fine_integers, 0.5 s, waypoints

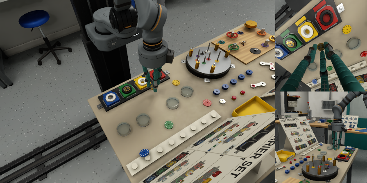R 495 -7 56, 1 1 -100, -18 98 0, 29. Base. Camera 906 -279 616, -58 27 -77, 51 86 -8
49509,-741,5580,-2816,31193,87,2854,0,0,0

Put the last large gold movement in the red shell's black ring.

42624,5627,5225,-2796,31324,154,2389,-2,17,-1
